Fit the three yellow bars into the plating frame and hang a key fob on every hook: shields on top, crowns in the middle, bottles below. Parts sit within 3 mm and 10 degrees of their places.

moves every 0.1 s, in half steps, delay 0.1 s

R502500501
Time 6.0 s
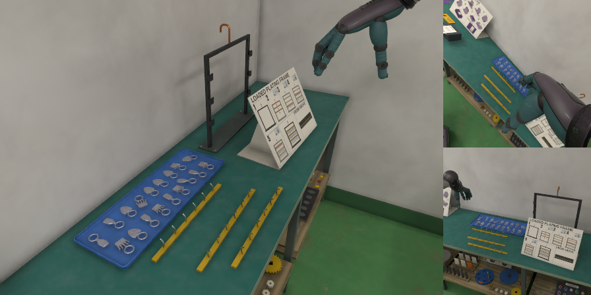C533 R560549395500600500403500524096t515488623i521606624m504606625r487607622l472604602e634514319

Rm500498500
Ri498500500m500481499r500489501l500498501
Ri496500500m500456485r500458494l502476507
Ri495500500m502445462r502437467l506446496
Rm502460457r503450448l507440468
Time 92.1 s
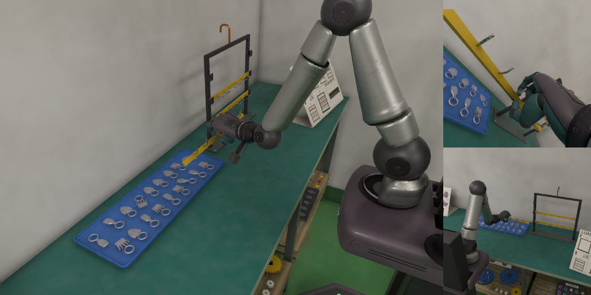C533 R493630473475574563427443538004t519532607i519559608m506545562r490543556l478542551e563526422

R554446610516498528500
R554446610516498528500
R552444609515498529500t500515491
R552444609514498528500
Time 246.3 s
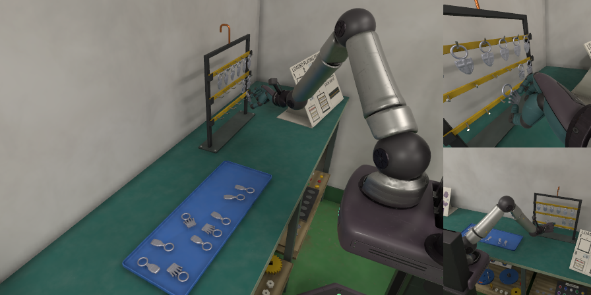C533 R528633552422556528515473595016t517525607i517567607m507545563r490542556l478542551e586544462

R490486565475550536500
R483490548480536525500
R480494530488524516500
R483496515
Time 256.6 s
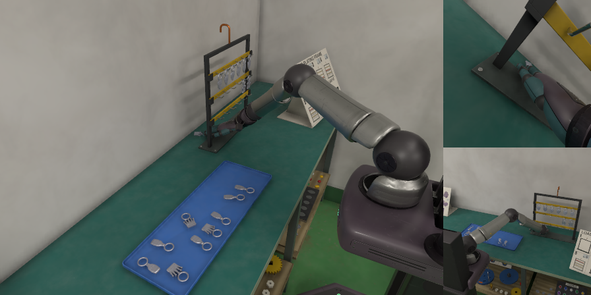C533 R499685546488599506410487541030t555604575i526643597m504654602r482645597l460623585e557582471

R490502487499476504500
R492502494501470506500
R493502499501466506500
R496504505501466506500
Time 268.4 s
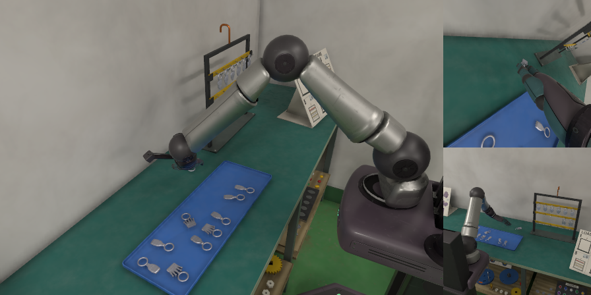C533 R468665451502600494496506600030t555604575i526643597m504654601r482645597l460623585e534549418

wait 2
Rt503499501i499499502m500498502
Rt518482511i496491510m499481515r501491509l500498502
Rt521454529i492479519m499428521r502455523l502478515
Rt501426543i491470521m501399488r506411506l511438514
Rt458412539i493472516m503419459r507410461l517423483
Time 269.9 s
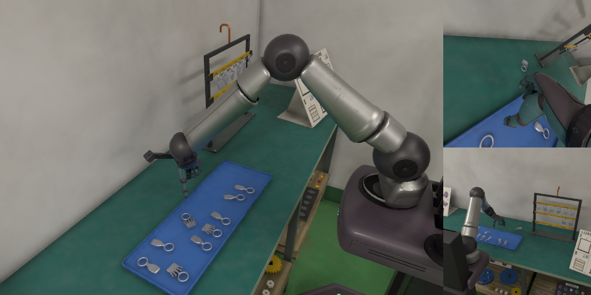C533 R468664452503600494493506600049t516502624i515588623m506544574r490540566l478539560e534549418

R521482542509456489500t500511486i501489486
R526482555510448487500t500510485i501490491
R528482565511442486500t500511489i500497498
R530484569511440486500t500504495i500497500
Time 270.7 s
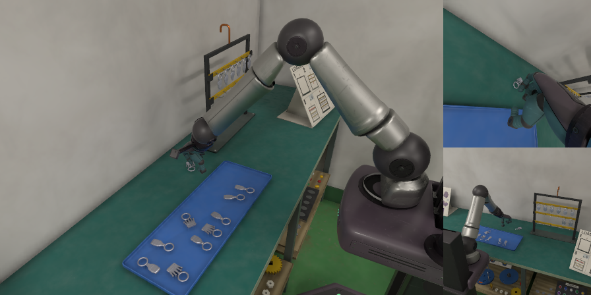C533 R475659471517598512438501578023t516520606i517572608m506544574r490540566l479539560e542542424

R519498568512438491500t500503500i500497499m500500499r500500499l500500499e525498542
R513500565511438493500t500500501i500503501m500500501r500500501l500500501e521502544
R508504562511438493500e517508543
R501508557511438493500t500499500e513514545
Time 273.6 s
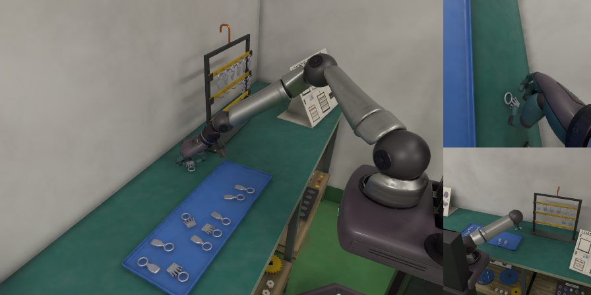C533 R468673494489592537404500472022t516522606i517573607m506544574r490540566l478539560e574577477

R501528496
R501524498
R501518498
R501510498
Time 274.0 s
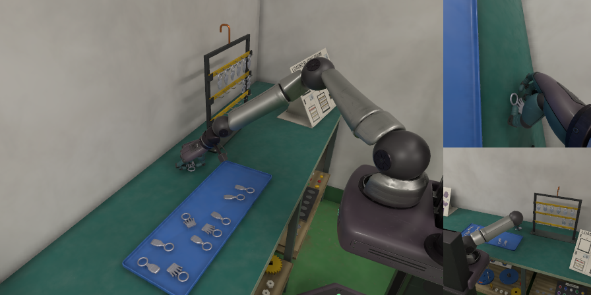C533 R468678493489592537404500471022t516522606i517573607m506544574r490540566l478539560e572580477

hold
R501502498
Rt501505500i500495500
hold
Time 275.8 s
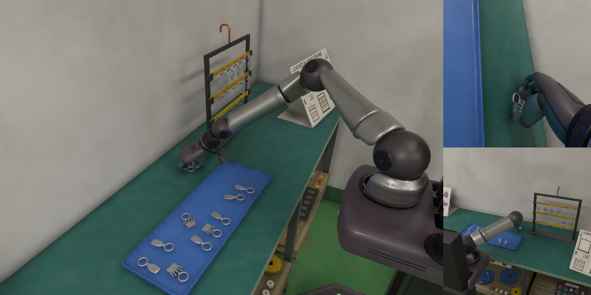C533 R467679493489592537404500471013t517527606i517567607m506544568r490540561l479539555e571580477

Rt501507498i502491497r500501497
hold
Rt501508497i502490496m500501498r500501498l500501498
R504502501
R504498501t501509497m500501498r499501498l500501498
R504492501
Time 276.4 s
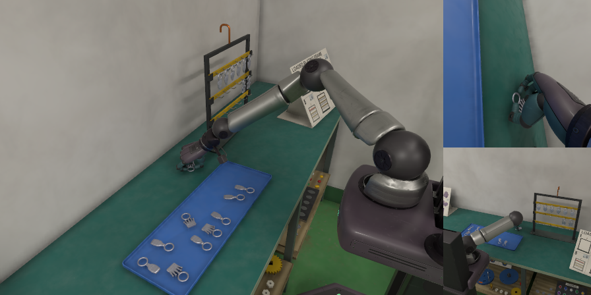C533 R467679493489592537404500471013t517527606i518567608m506545564r490542558l478541552e571580477

R503486500
R501478498t500508498i501491497m500500499r500501499
R501470498t500505498i501494498
R501466498t500504498i501495498
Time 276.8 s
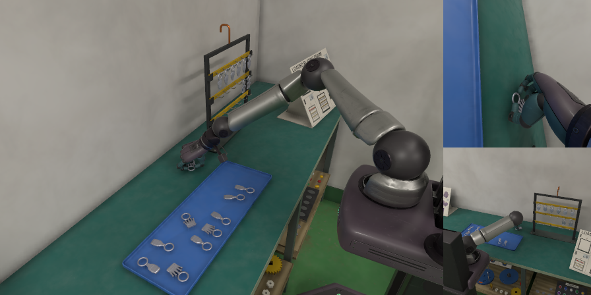C533 R468677494489592537404500471014t518527606i518567608m506545563r490543556l478542551e572579477

R501462498t500504498
R501466498m500500501
R501468498
R503478500
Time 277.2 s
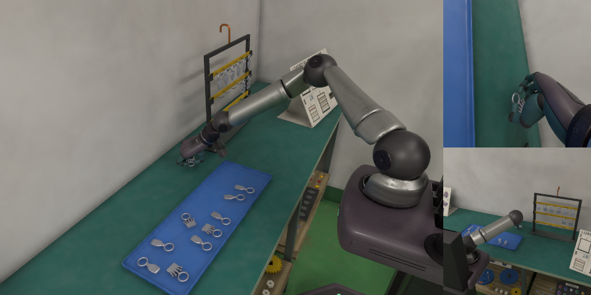C533 R468672494489592537404500471014t518527607i518566608m506545563r490543556l478542551e574576477

R503486500
hold
hold
hold
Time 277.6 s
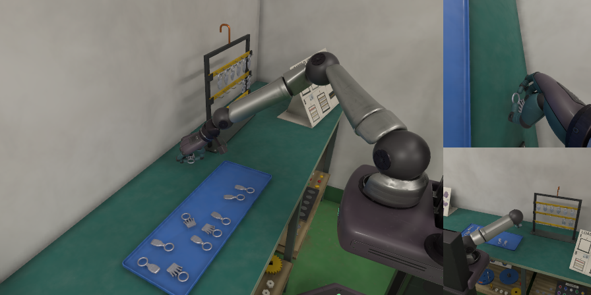C533 R468669494489592537404500471014t518527607i518566608m506545564r490543556l478542551e575575477

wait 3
R501494498499504502500
R502488497495510504500e498490496
R504478495491520505500
R509470495485528506500
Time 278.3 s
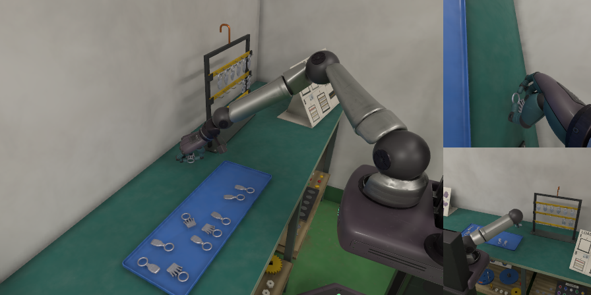C533 R468668493489593536403499474014t518527607i518566608m506545564r490543556l478542551e575574477

R513460493480536510500
R519456492477542513500
R526452492475546516500
R533450493472548516500
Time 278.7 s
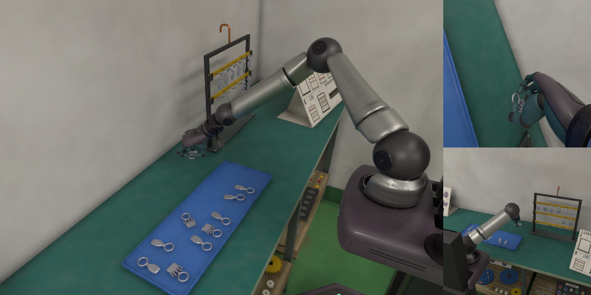C533 R470663492490596527401491495014t518527607i518566608m506545564r490543556l478542551e573564471

R542450497470550520500
R550452504470552522500
R557456511470554525500
R562460518472552526500
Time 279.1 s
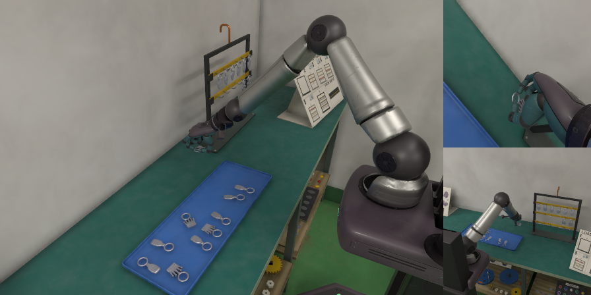C533 R475656491486598516404483521014t518527607i518566608m506545564r490543556l478542551e567547457

R570466524472552529500
R575474528472550529500
R578482530473550532500
R581488532474550533500
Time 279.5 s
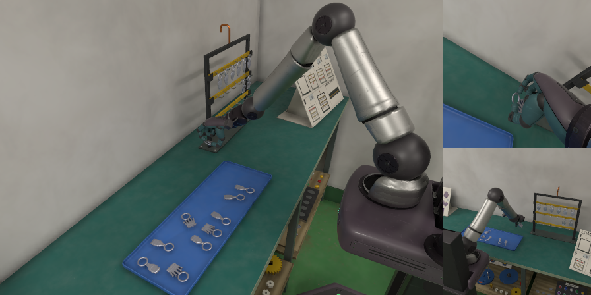C533 R487650495472596505420474554014t518527607i518566608m506545564r490543556l478542551e567538448

R584494535475548536500
R586498539476548537500
R587504542478548538500
R587508545479546540500
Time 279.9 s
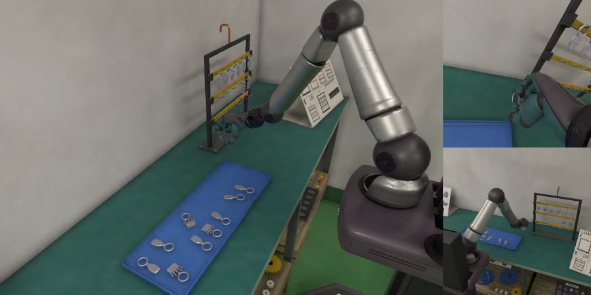C533 R499649500454589502444470577014t518527607i518566608m506545564r490543556l478542551e572537449

R587512545481546541500
R586516546480546542500
R586522546481546544500
R583524547483546545500
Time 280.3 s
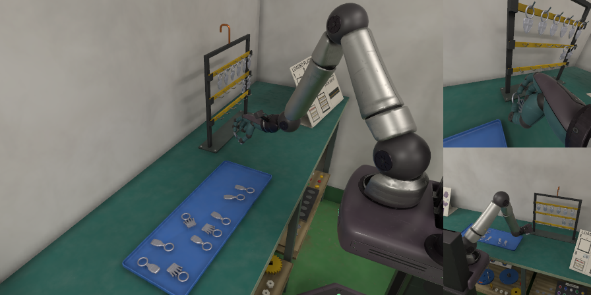C533 R513650508435576507474470592014t518527607i518566608m506545564r490543556l478542551e578540456

R583528547483544545500
R580528547483544545500
R577532547486544545500e536562555
R573534546487544546500
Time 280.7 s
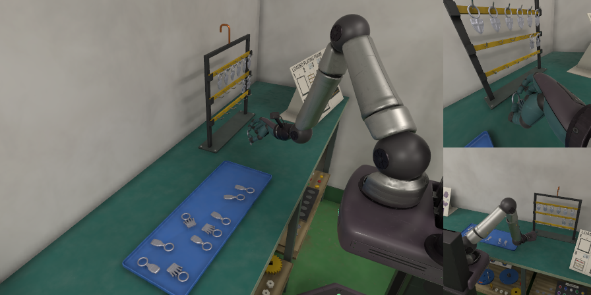C533 R525654517421559518505477597014t518527607i518566608m506545564r490543556l478542551e585548465

R568538543487544546500
R562538541488544544500
R551536532489540540500
R539532525491534534500
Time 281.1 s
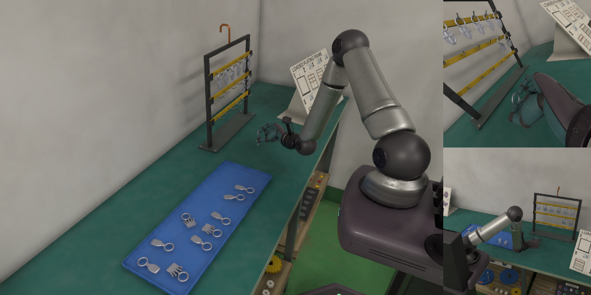C533 R536660525415540535534489594014t518527607i518566608m506545564r490543556l478542551e591559474

R525524514494526528500
R515516507495518519500
R507508501
R504504498499506504500
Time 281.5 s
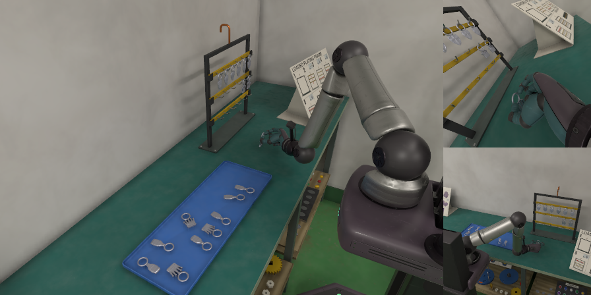C533 R540664528416529546548499588014t518527607i518566608m506545564r490543556l478542551e594568478

R501500498500502503500
hold
Ri500496499r500500501
hold
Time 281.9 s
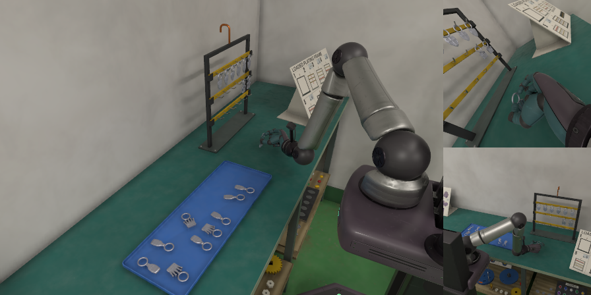C533 R540664528416527547549500587014t518527607i518566608m506545564r490543556l478542551e594569479

hold
R501504498506500495500
R500508500513500493500
R500512500515500491500
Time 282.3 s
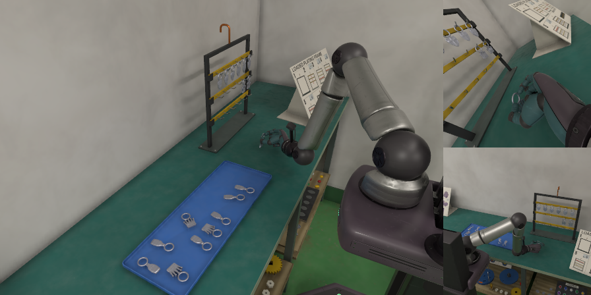C533 R540664528416528548549498587014t518527606i517567608m506545564r490543557l478542551e594569479

R500514500513500493500
R501512498
R502510497
R506506495503500500500
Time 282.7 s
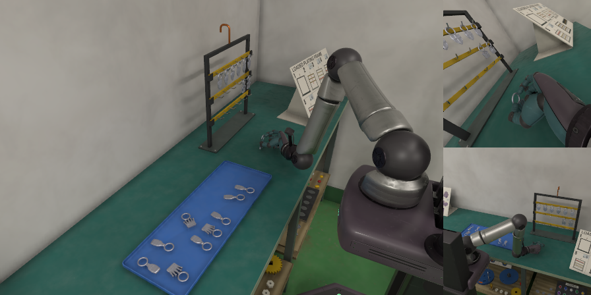C533 R540667529418528549549490587014t518527606i517567608m506545564r490543557l478542551e592574480

R509502495
R512502491
R515502491
R515502491
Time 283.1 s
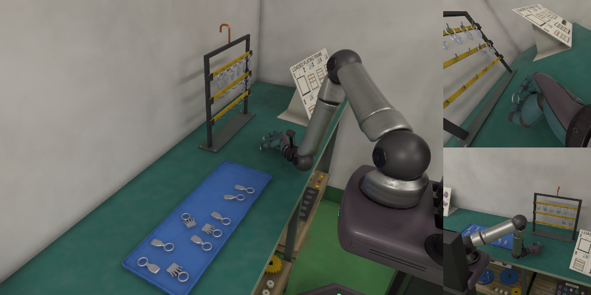C533 R541667528418527550549489587014t518527606i517567608m506545564r490543557l478542551e592575481

R513502493498500499500
R511502493
R508500493498500496500
hold
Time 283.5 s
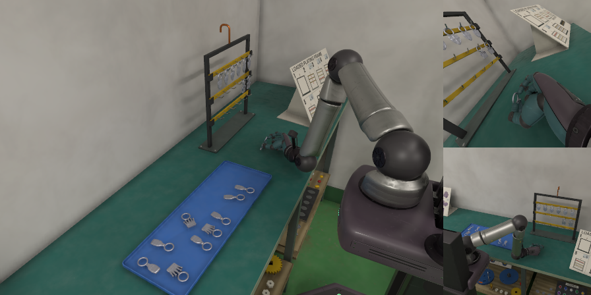C533 R543668527418528549549490587014t518527606i517567608m506545564r490543557l478542551e593575481

hold
hold
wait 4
Rt500502499i500498499
Rt501500500i500499500
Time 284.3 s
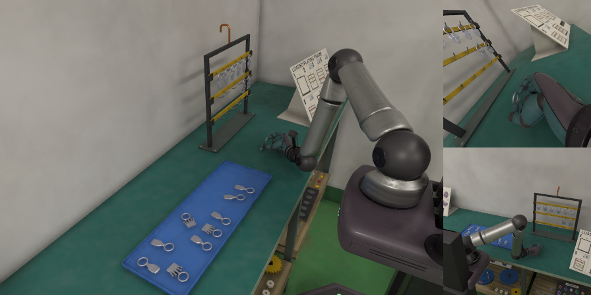C533 R544668527418529549548489587013t518527606i517567608m506545564r490543557l478542551e593574481

Rt500498500i500502500
Rt499495501i499505500
Rt499494500i499507500m500499503r500500502l500499502
Rm500499506r500497504l501498503
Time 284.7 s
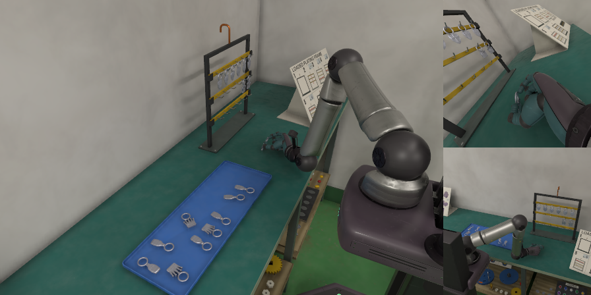C533 R544668527418529549548489587018t518524607i517570608m506545564r490543557l478542551e593574481

Ri500502499m500499507r500499504l501498505
Rt499499500m500500506l500500504
R502498497m500500504r500498503l500500502
R506498495m500500503r500498504l500500502
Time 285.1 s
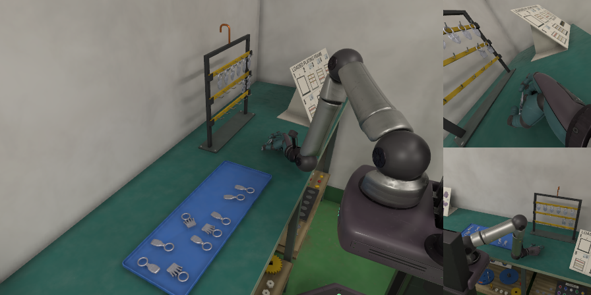C533 R544668527418529549548489587023t517521606i517573608m506544572r490542561l478540556e593574481

R513498493
R519498489l500500502
R524496486r500501501
R526496482l501500501
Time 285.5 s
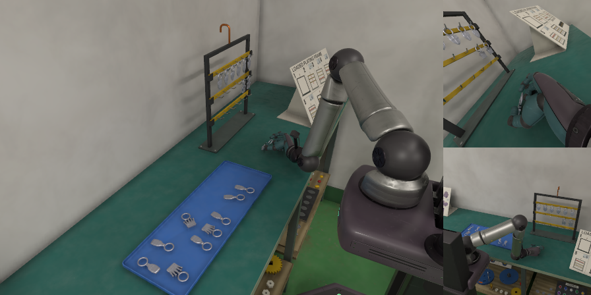C533 R546668526418529549548489587023t516521606i517573607m506544574r490540565l478540558e593574481

R529494482
R529494482
R528490484
R521484486
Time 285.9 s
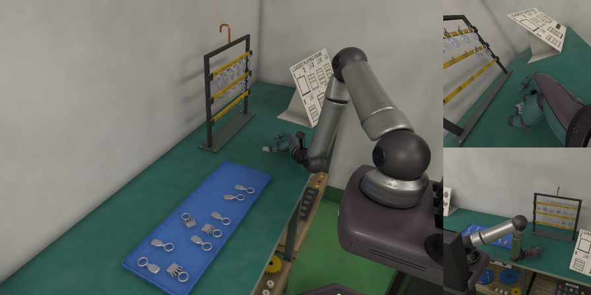C533 R550667523418529549548489587023t516521606i517573607m506544574r490540566l479540559e596573481

R516478489
R509472492
R505474496
hold
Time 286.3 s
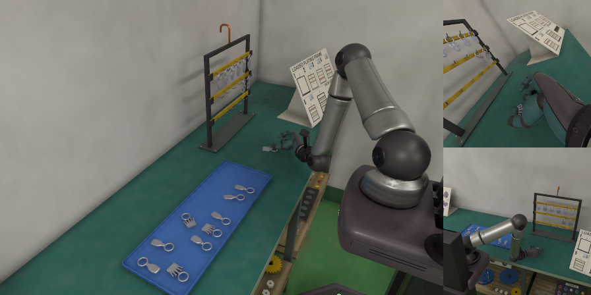C533 R552664522418529549548489587023t516521606i517573607m506544574r490540566l479540559e597570480

hold
hold
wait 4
R485490506
R470482512501496498500
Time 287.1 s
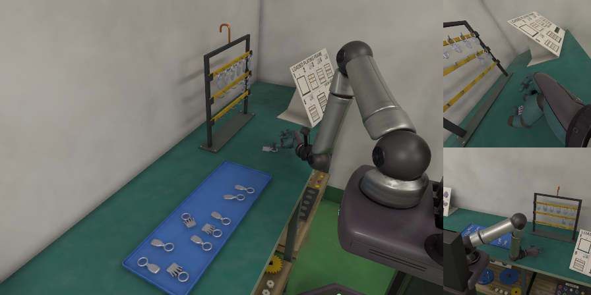C533 R552663522418529549548489587023t516521606i517573607m506544574r490540566l479540559e598568479

R461480518504480488500
R462488519508462476500
R467494520511444466500
R471498518516434459500
